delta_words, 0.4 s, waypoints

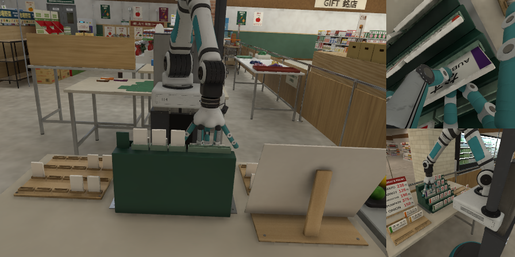R 62 379 860, -1 100 0, 0 0 -100, 6, tips 0 -11 147, 100 -33 140, 7 9 147, -7 9 147, -95 -31 143. Base. Camera 531, 1 34 94, 100 -4 0

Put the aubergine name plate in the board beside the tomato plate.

R down 11 close 6t500510494i494501503m494493494r505492495l496499496 B500500500
